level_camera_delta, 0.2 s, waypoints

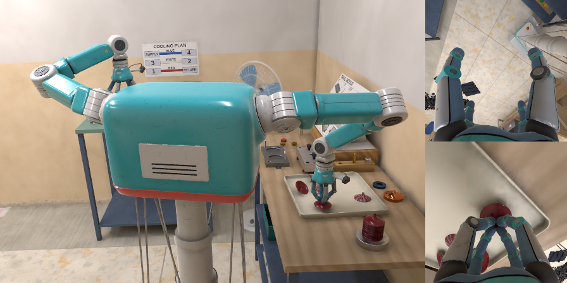R 377 752 1275, 1 100 -1, -100 1 4, 6, tips 0 -10 122, 10 0 121, 0 9 121, -9 0 121. L -369 399 1515, 0 100 0, 98 0 -21, 126, tips 0 73 123, 73 0 123, 0 -73 123, -73 0 123. Base. Camera 796, -2 37 93, 100 5 0

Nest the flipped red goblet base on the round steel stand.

R507453484500502500494t500505497i495500498m500496497r505500497 L499500499500500500500 B500500500
